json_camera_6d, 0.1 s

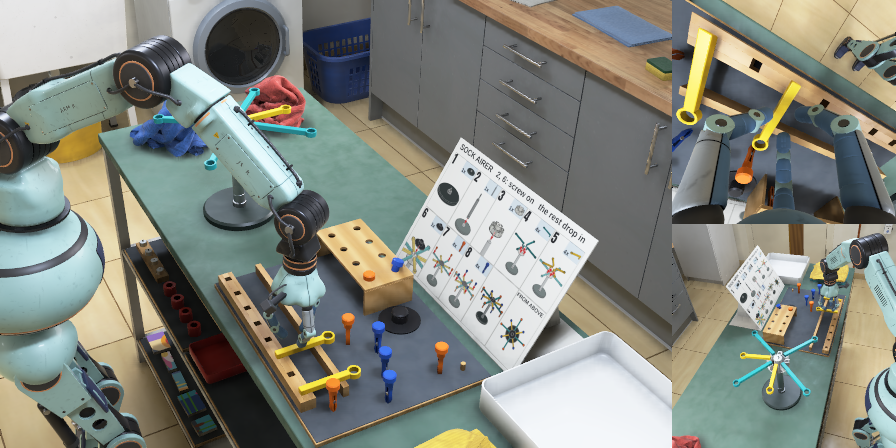R -73 199 1634, -6 84 54, -44 -51 74, 30, tips 0 -23 147, 20 11 147, -20 11 146. Base. Camera 1158, 0 -83 -56
{"arm": {"position": [-0.073, 0.199, 1.634], "rotation": [-0.894, 0.193, -0.404, -0.443, -0.509, 0.738], "gripper": 0.030, "thumb": [0.000, -0.023, 0.147], "index": [0.020, 0.011, 0.147], "middle": [-0.020, 0.011, 0.146]}, "base": [0.000, 0.000, 0.000]}

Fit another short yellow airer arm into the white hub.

{"arm": {"position": [-0.071, 0.211, 1.642], "rotation": [-0.894, 0.193, -0.404, -0.443, -0.509, 0.738], "gripper": 0.030, "thumb": [0.000, -0.023, 0.147], "index": [0.020, 0.011, 0.147], "middle": [-0.020, 0.011, 0.146]}, "base": [0.000, 0.000, 0.000]}
